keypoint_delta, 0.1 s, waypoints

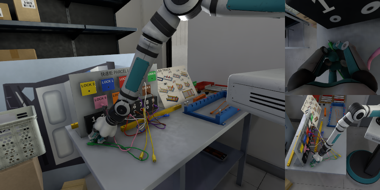R -249 373 615, -65 72 23, 64 69 -34, 25, tips 0 16 122, 12 -2 146, -15 -21 76, 12 -15 97, -9 -1 145. Base. Camera 386, -2 27 96, 100 7 0

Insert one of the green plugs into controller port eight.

R506496508503506499513510493t500512479i485503491m502503516r500498495l516502490 B500500501
